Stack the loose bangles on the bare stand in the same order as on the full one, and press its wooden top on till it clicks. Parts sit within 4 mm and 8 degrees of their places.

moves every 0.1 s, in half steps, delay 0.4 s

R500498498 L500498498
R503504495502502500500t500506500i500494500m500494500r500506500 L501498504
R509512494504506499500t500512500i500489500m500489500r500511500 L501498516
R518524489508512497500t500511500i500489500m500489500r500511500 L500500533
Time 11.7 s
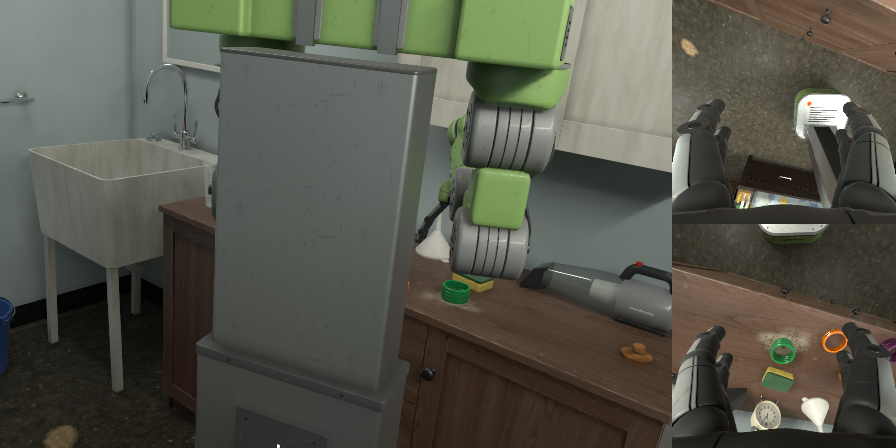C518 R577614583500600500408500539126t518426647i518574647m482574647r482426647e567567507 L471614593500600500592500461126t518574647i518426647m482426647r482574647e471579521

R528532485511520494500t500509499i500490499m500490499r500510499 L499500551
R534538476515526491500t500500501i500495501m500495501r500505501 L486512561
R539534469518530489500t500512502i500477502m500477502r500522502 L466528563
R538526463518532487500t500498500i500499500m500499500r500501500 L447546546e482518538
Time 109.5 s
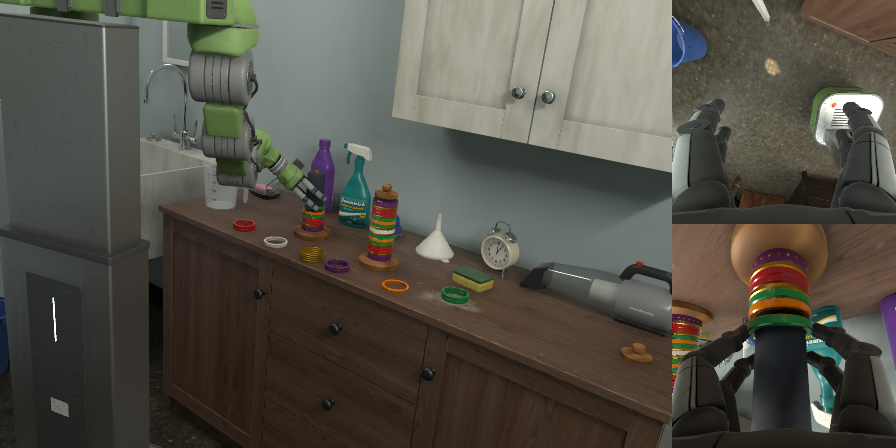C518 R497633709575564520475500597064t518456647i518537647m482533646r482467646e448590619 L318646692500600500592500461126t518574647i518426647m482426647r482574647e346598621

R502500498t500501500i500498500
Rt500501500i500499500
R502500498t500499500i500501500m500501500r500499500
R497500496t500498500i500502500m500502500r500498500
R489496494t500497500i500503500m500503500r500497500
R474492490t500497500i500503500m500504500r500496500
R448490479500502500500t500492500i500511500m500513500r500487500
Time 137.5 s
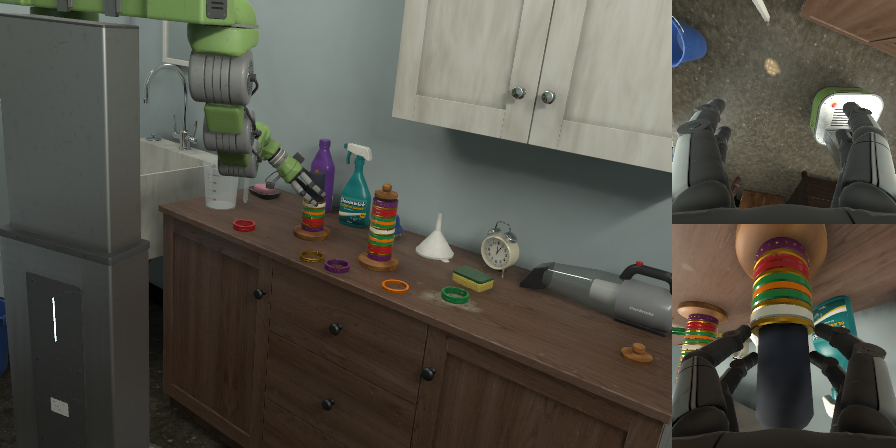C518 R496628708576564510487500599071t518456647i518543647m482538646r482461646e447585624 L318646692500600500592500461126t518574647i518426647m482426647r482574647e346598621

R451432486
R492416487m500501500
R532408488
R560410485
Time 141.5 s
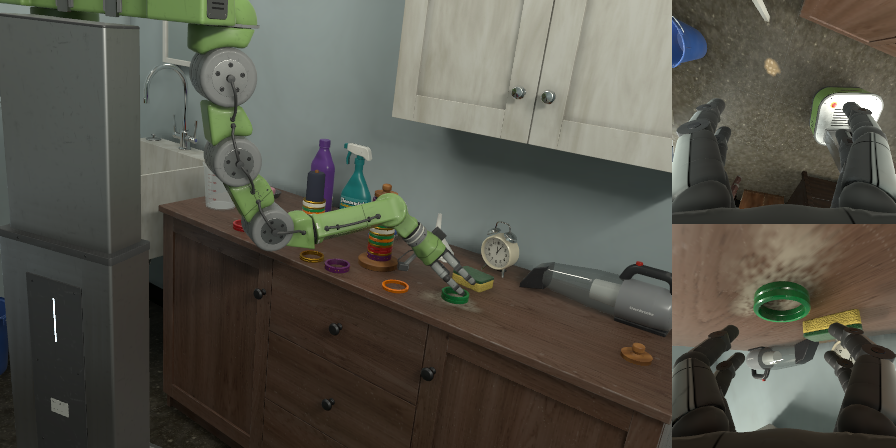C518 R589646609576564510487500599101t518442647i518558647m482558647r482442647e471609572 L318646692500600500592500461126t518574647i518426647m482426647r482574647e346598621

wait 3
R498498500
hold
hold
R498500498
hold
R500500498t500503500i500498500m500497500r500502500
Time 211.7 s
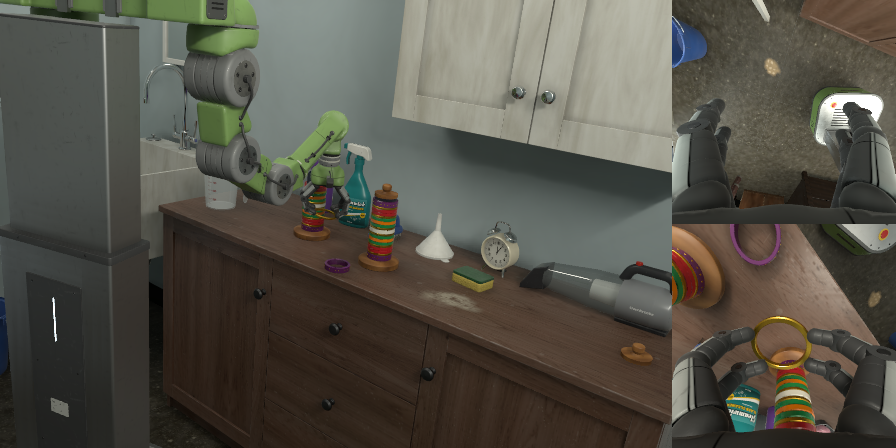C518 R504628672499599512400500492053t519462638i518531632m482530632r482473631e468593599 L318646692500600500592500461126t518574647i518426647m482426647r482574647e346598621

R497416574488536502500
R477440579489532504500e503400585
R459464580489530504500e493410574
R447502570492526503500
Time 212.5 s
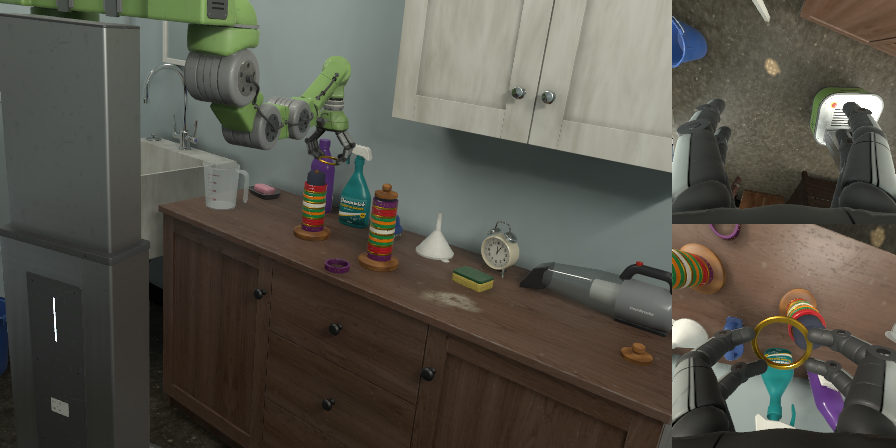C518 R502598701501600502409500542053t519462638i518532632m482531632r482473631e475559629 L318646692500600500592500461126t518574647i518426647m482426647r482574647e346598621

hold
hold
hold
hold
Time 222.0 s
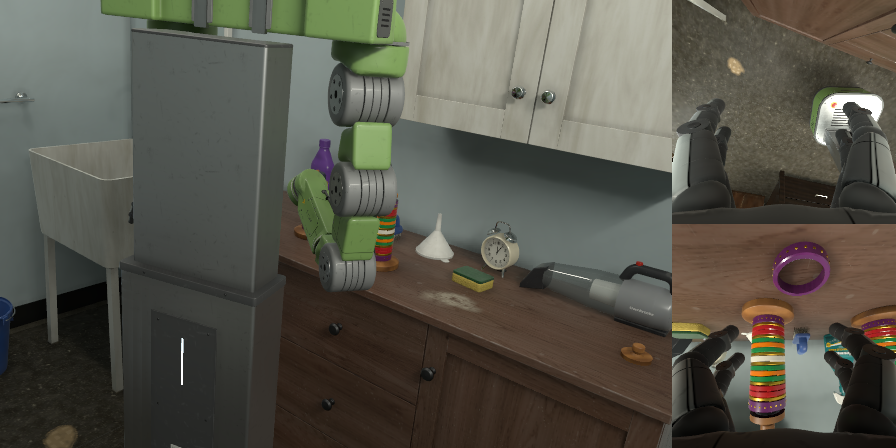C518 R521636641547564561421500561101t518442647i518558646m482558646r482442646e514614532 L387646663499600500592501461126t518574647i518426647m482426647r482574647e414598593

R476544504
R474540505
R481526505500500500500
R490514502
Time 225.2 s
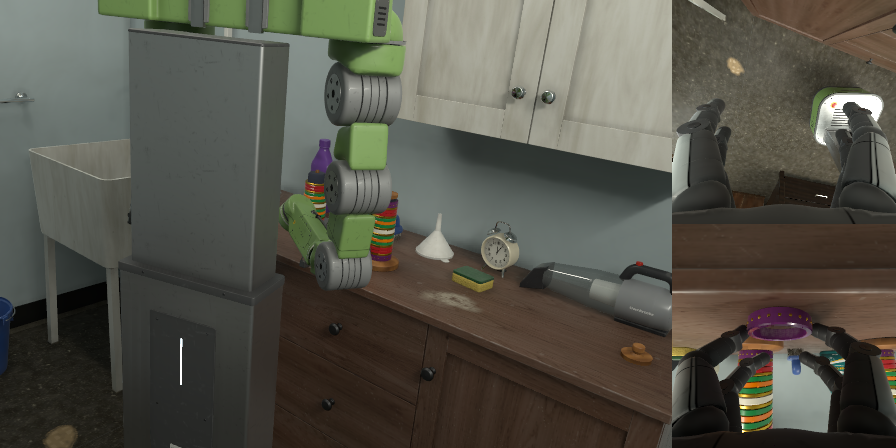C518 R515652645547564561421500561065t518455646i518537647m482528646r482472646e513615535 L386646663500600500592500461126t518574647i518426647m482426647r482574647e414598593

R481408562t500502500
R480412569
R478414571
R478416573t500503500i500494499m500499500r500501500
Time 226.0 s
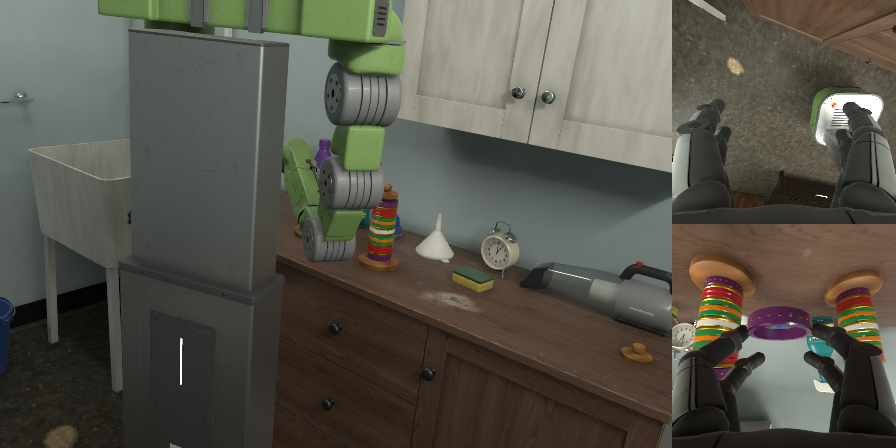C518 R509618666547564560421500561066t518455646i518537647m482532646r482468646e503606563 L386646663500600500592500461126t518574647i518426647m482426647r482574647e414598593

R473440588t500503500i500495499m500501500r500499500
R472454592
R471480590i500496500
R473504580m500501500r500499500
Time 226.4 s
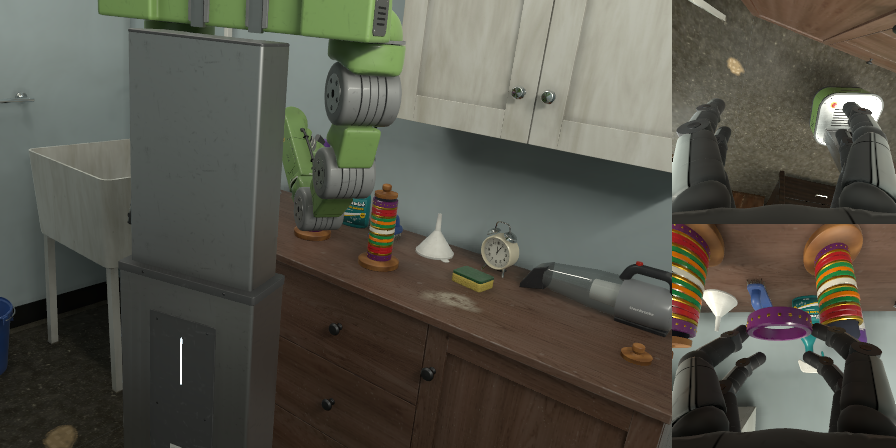C518 R505604681548564560421501562066t518455646i518537647m482531646r482469646e498597577 L386646663500600500592500461126t518574647i518426647m482426647r482574647e414598593

R479518556m500501500r500499500
R487520533
R496514511i500495499
Ri500494499m500499500r500501500
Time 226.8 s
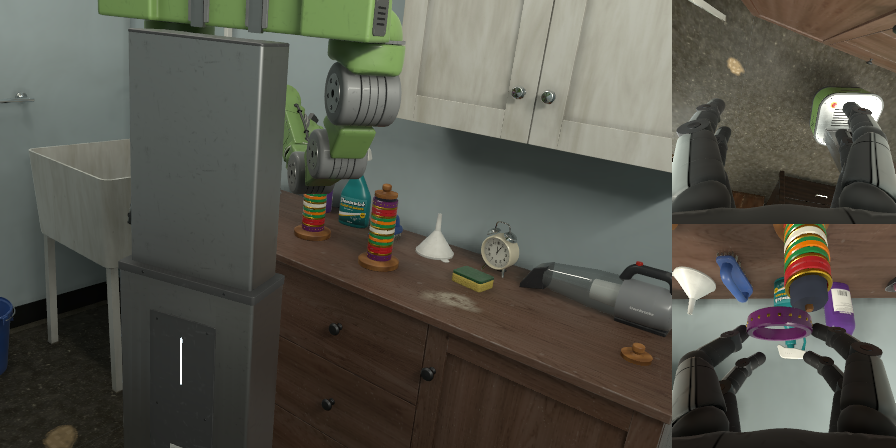C518 R499595700548564560422501562066t518455646i518537647m482531646r482469646e493581594 L386646663500600500592500461126t518574647i518426647m482426647r482574647e414598592

Rt500504500i500493499
hold
hold
Rt500503500i500495499
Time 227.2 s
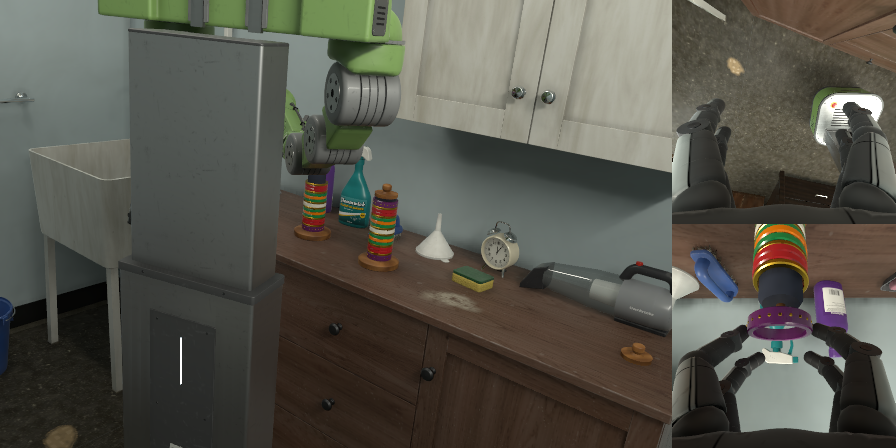C518 R496598709548564560421501562066t518455646i518537647m482532646r482468646e491575599 L386646663500600500592500461126t518574647i518426647m482426647r482574647e415598592

Ri500495500m500501500r500499500
hold
Ri500496500
hold
Ri500495499
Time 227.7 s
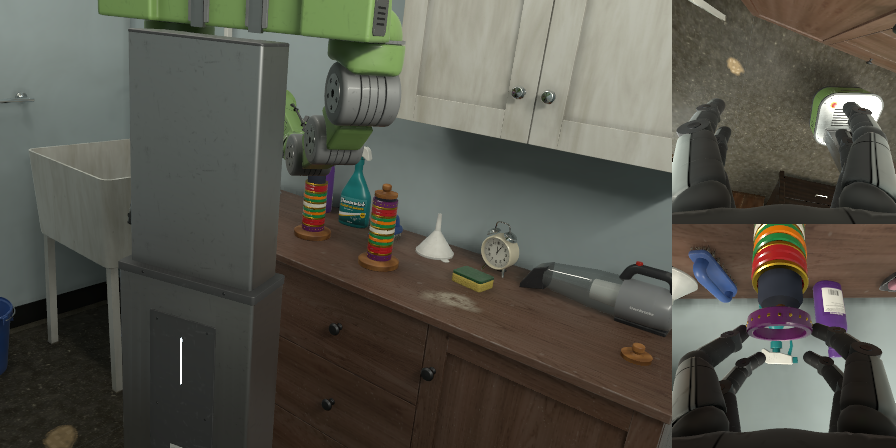C518 R496598709547564560421500561066t518455647i518537647m482531646r482469646e491575599 L386646663500600500592500461126t518574647i518426647m482426647r482574647e414598592

Ri500494499m500499500r500501500
R502504500502500500500t500504500
R502514502504500499500
R504524501
R504532499502500498500t500503500
R502534498i500495499m500501500r500499500
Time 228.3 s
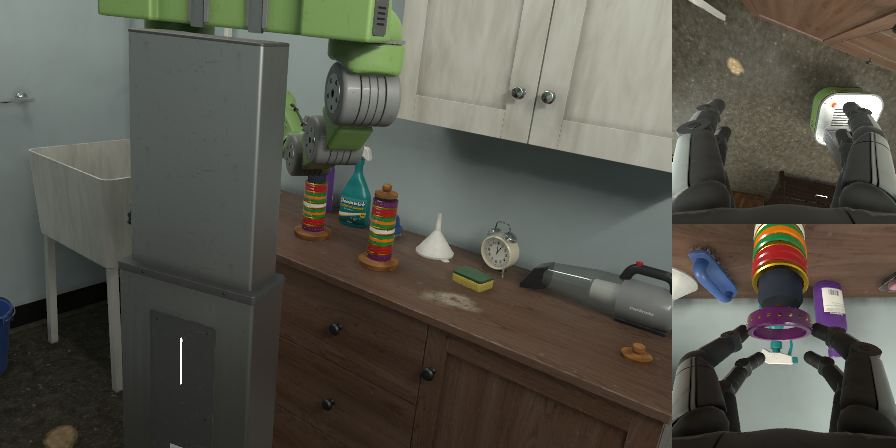C518 R496598709547564561421500561066t518455647i518537647m482532646r482468646e491575599 L386646663500600500592500461126t518574647i518426647m482426647r482574647e414598592

R499534496
R501528496i500496500
R501520496
R501510496i500494500m500499500r500501500
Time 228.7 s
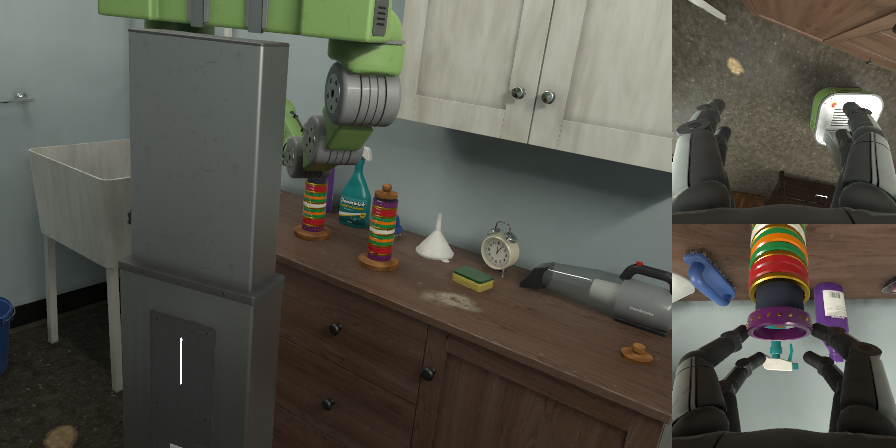C518 R496605710548562561421500561066t518455647i518537647m482531646r482469646e491577599 L386646663500600500592500461126t518574647i518426647m482426647r482574647e414598592

Rt500504500i500493499
hold
Ri500494499
Rt500503500i500495499
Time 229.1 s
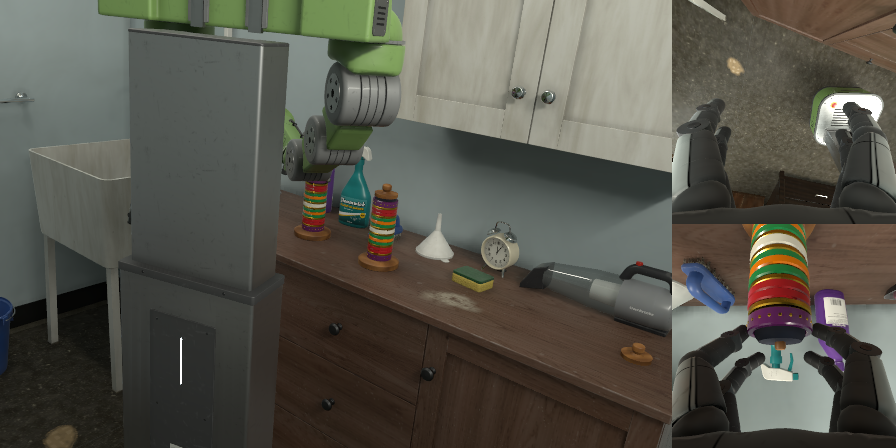C518 R496610710548562562421500561066t518455647i518537647m482532646r482468646e491578598 L386646663500600500592500461126t518574647i518426647m482426647r482574647e414598592

Rm500501500r500499500
hold
R501496496i500496500
hold
Ri500495500
Rt500504500i500493499m500499500r500501500
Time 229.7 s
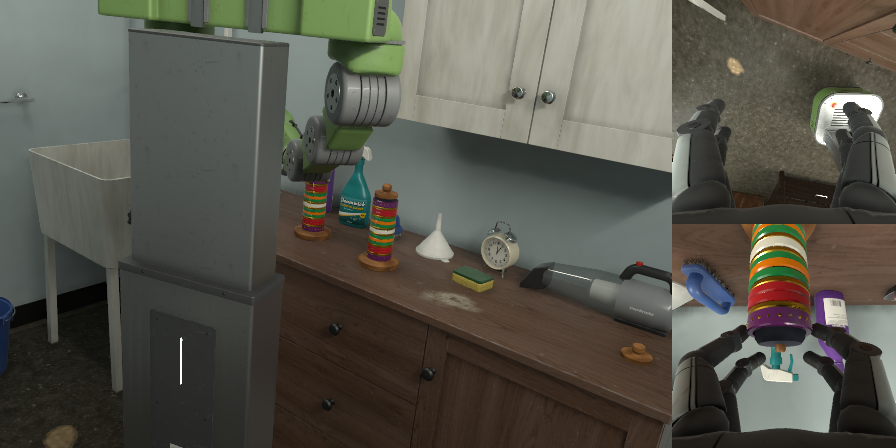C518 R496610710548562562421500561066t518455647i518537647m482531646r482469646e491578598 L386646663500600500592500461126t518574647i518426647m482426647r482574647e414598592

hold
Rt500502500i500497500
R502500498t500500499i500501500m500501500r500499500
Rt500499500m500502500r500498500
Rt500498500i500502500m500503500r500497500
R501498496t500497500i500502500m500503500r500497500
Rt500497500i500503500m500504500r500496500
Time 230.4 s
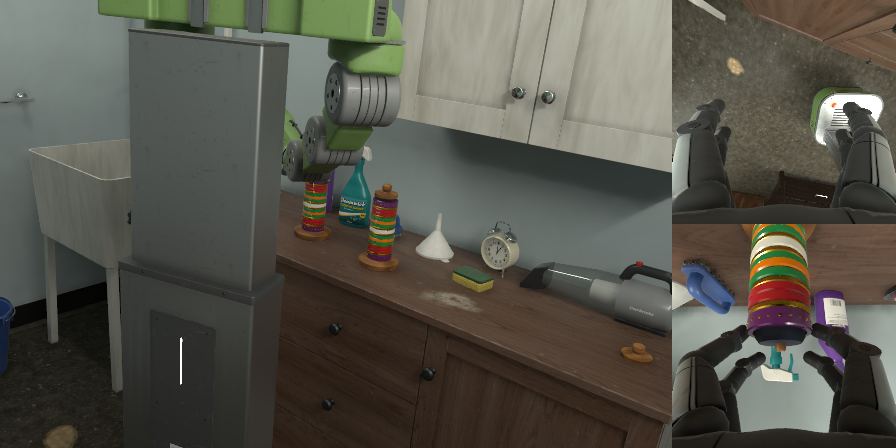C518 R496610710548562562421500561066t518455647i518537647m482531646r482469646e491578598 L386646663500600500592500461126t518574647i518426647m482426647r482574647e414598592

Rt500494500i500509500m500512500r500488500
Rt500497500m500513500r500486500
R498494490t500499500
R491490481t500503500
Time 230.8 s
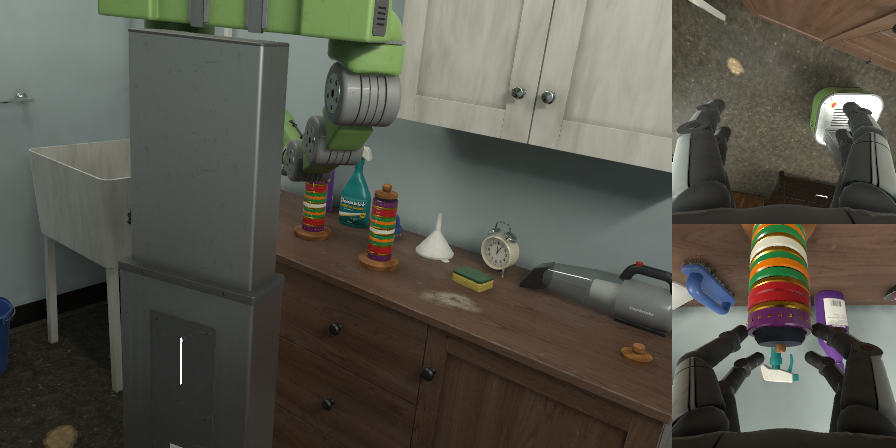C518 R496610710548562562421500561070t518453646i518539647m482534646r482467646e491578598 L386646663500600500592500461126t518574647i518426647m482426647r482574647e414598592

R484480464500502502500t500503500r500498500
R478464445498506502500
R492448434498508500500
R523432437498508500500
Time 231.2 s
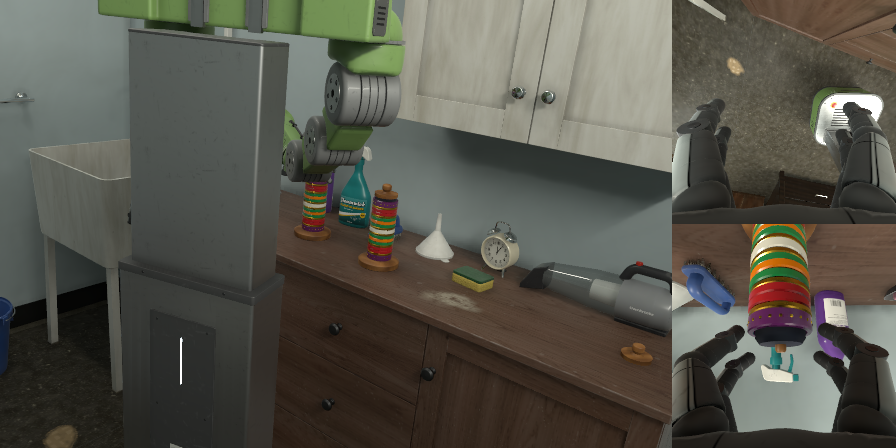C518 R496610709548562562421500561082t518449646i518547647m482546646r482454646e491578598 L386646663500600500592500461126t518574647i518426647m482426647r482574647e414598592

R556426449498508500500
R579428464498510502500
R594436467498512502500
R599448460496512501500
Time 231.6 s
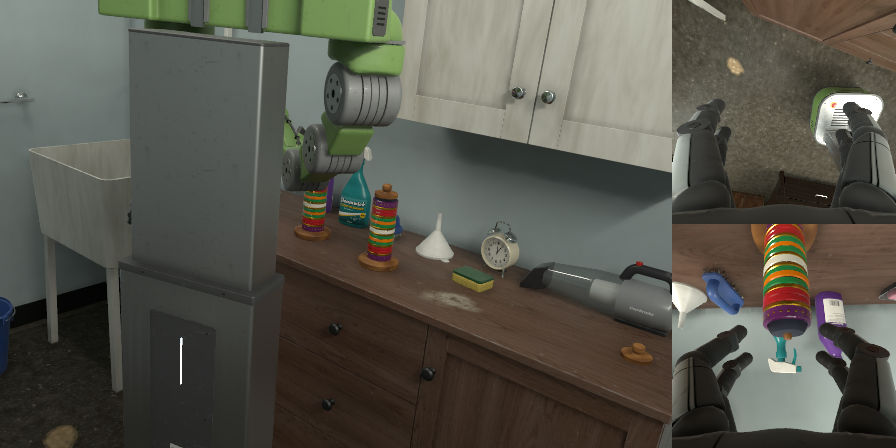C518 R493603700549563560423500564080t518451646i518548647m482547646r482452646e490583592 L386646663500600500592500461126t518574647i518426647m482426647r482574647e414598592

R598458448496512501500
R597466438498512500500
R594472433498512500500
R593476429496514503500
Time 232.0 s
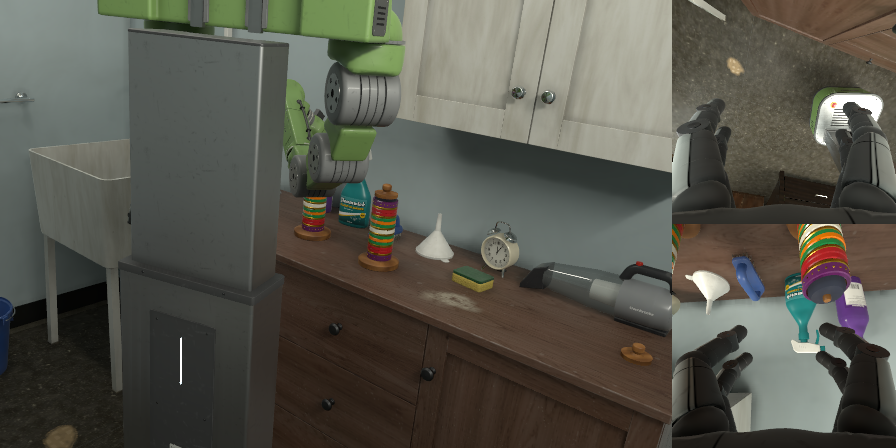C518 R507589691551565556427499568080t518451646i518548647m482547646r482452646e495585590 L386646663500600500592500461126t518574647i518426647m482426647r482574647e414598592

R593478427496514503500
R592482425496514503500
R590484423496514501500
R590486421498514500500
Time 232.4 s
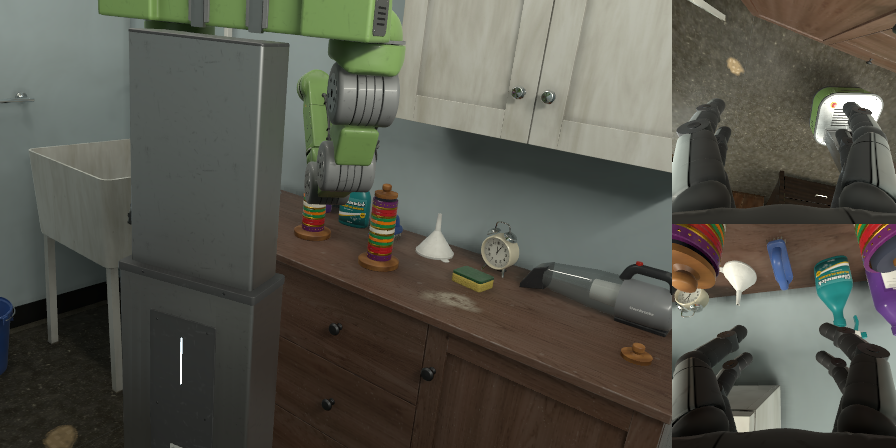C518 R526582679555566552432499573080t518451646i518548647m482547646r482452646e504588587 L386646663500600500592500461126t518574647i518426647m482426647r482574647e414598592

R587488420498514502500
R587488418496516503500
R587488418496516503500
R587490418496514503500
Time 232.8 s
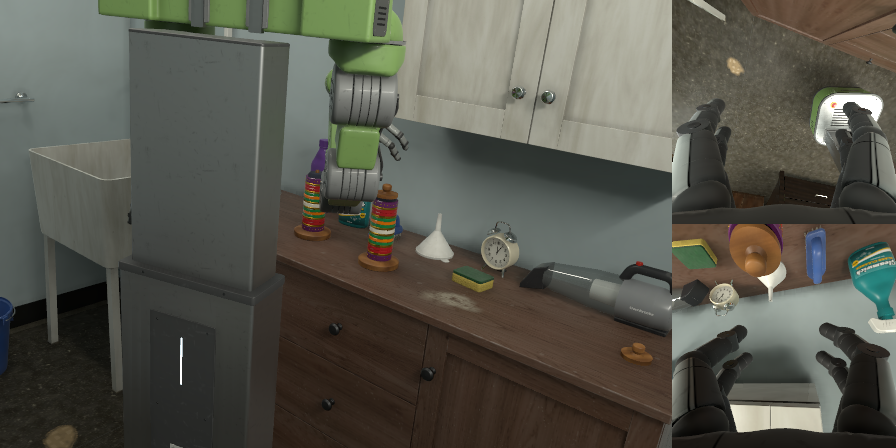C518 R545579664558568545439500579080t518451646i518548647m482547646r482452646e511591581 L386646663500600500592500461126t518574647i518426647m482426647r482574647e414598593

R587490418498514502500
R585492418498514502500
R585492416496516503500
R583492416496516503500
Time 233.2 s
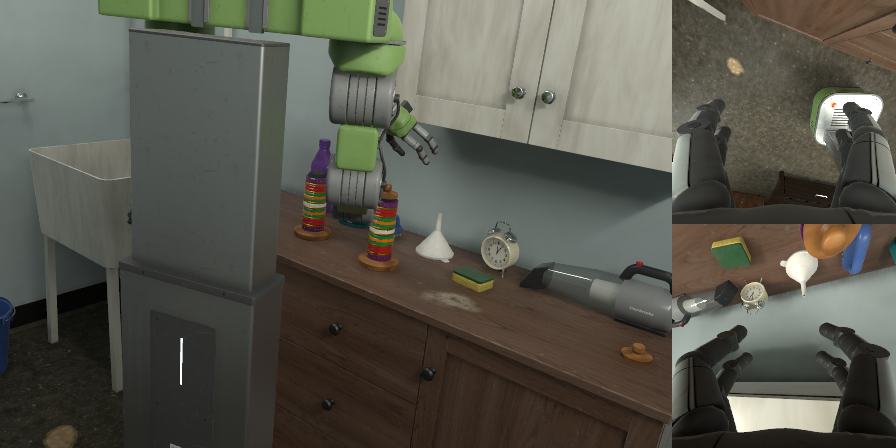C518 R562576648560570539446500584080t518451646i518548647m482547646r482452646e519592575 L386646663500600500592500461126t518574647i518426647m482426647r482574647e414598593

R583492418498514502500
R581494417498514502500
R581494417498514502500
R581496417498516502500
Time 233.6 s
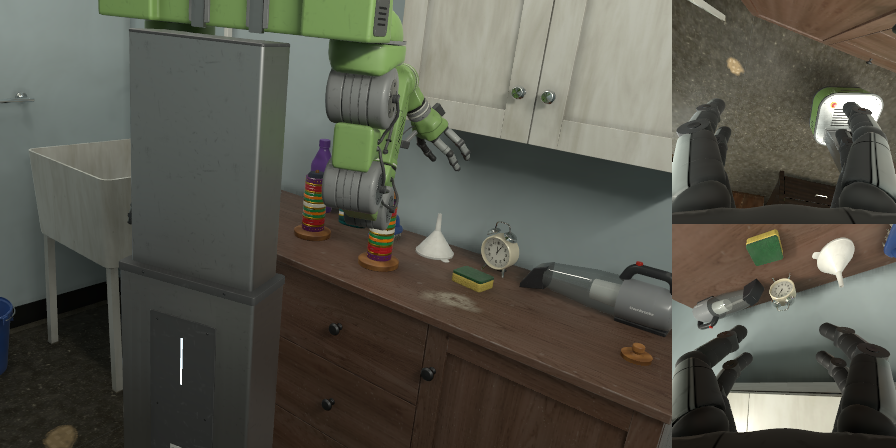C518 R582575628562572531456500590080t518451646i518548647m482547646r482452646e528593567 L386646663500600500592500461126t518574647i518426647m482426647r482574647e414598593

R581498417499516504500
R581500417499514504500
R583502416498514502500
R583506418498514502500
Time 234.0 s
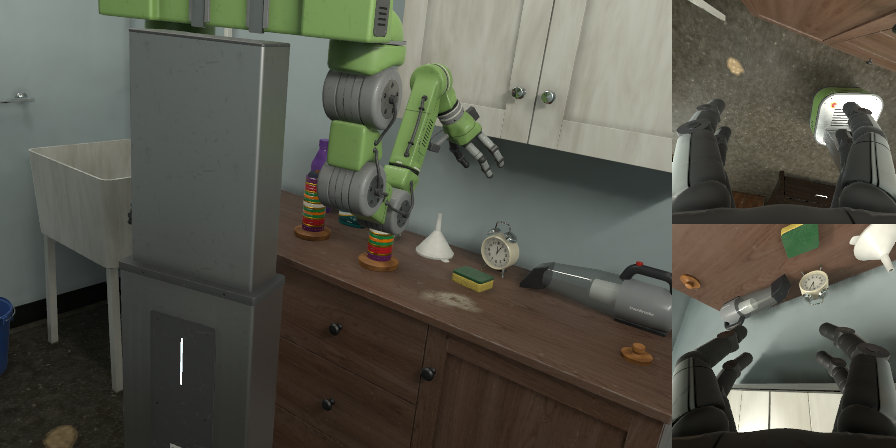C518 R597574613563573525464500593080t518451646i518548647m482547646r482452646e534592562 L386646663500600500592500461126t518574647i518426647m482426647r482574647e414598593

R581510419498514502500
R581514419498514502500e540498473
R581518421498514502500e540498471
R582522423498512502500
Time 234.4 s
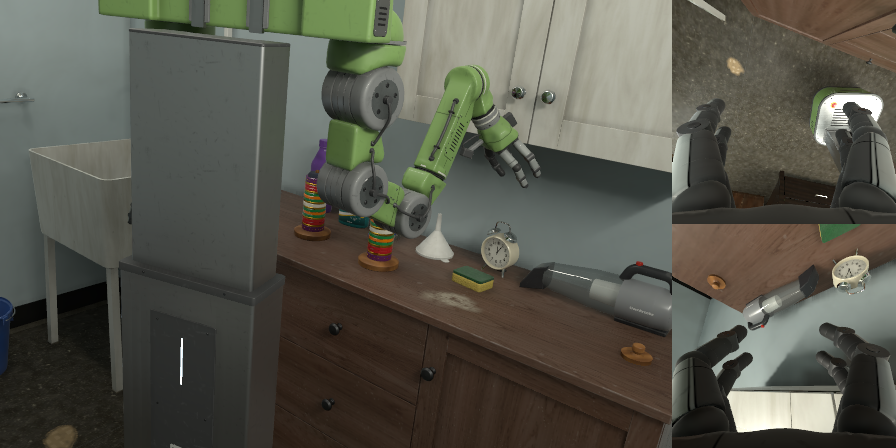C518 R614574596563575518473499596080t518451646i518548647m482547646r482452646e543591557 L387646663500600500592500461126t518574647i518426647m482426647r482574647e414598593

R582528425500512502500
R581534427500514502500
R579544431500514502500
R578550435498512502500
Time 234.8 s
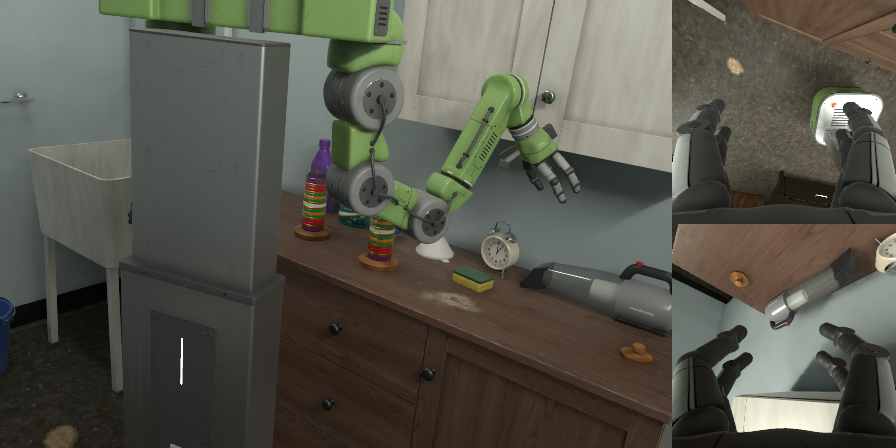C518 R631577579563577511483500598080t518451646i518548647m482547646r482452646e552591551 L387646663500600500592500461126t518574647i518426647m482426647r482574647e414598593

R575560440498512500500
R572568447500512500500
R567578456500512502500
R560586463500510502500
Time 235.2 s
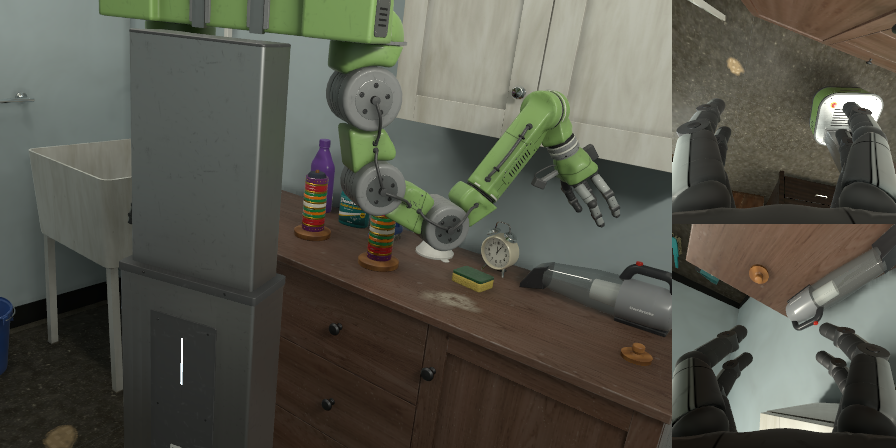C518 R648585564561579506492499600080t518451646i518548647m482547646r482452646e560592545 L387646663500600500592500461126t518574647i518426647m482426647r482574647e414598593

R554594472500510500500
R548600481500510500500
R539604493500510500500
R533608500500510500500
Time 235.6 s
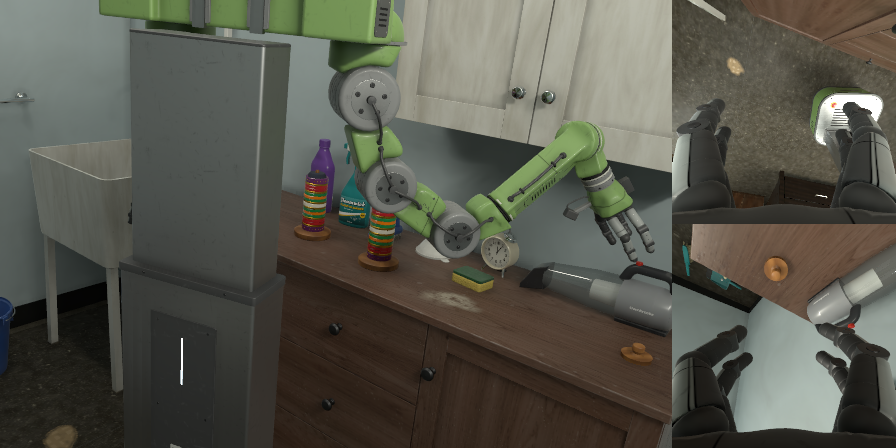C518 R665601551559581500501500600080t518451646i518548647m482547646r482452646e565594540 L387646663500600500592500461126t518574647i518426647m482426647r482574647e414598593

R524608508500508500500
R519600513500506500500
R511582514500506500500
R504554511
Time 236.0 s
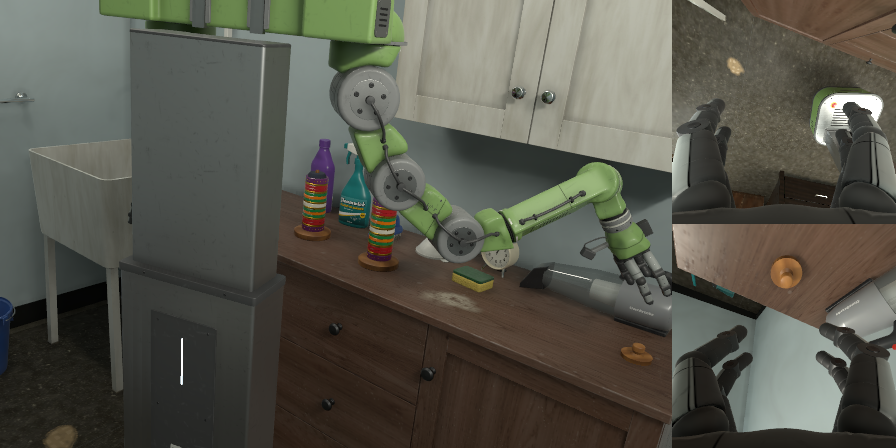C518 R674620547558581496508500600080t518451646i518548647m482547646r482452646e566595539 L387646663500600500592500461126t518574647i518426647m482426647r482574647e414598593

R499530508
hold
R496500503500500500500
hold
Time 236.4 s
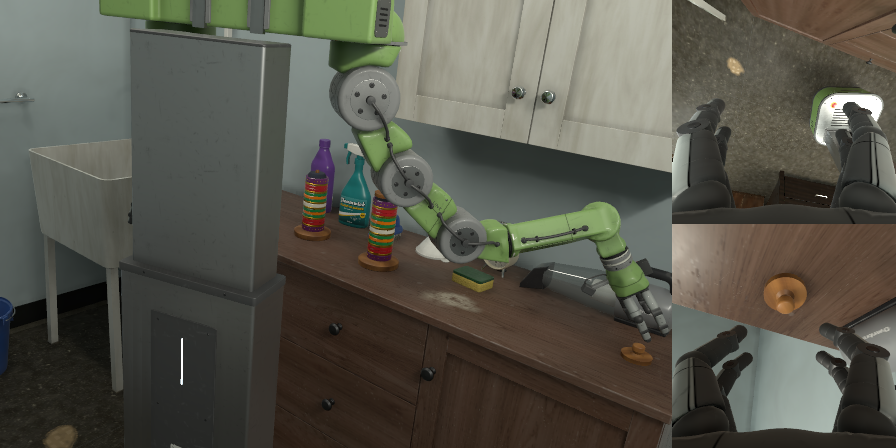C518 R679642549556582492514500599080t518451646i518548647m482547646r482452646e568595541 L387646663500600500592500461126t518574647i518426647m482426647r482574647e414598593

hold
hold
hold
hold
